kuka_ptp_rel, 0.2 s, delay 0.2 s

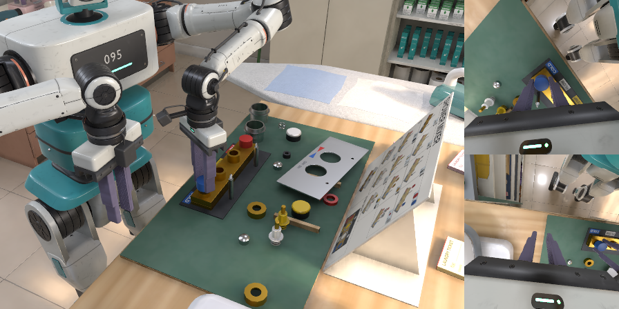R joints 110 52 -95 120 -74 94 -124, 374 -204 172, 0 0 -100, -20 98 0, 26. L joints 104 22 -104 113 99 -77 160, 363 45 79, 0 0 -100, -95 32 0, 37. Torso joints 391. Base. Camera 944 -594 762, -50 65 -57, 79 62 0

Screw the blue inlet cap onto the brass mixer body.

L: PTP_REL {A1 -0.43, A2 -0.05, A3 -0.33, A4 0.05, A5 -0.58, A6 0.34, A7 0.16}
L: GRIP(27.1)
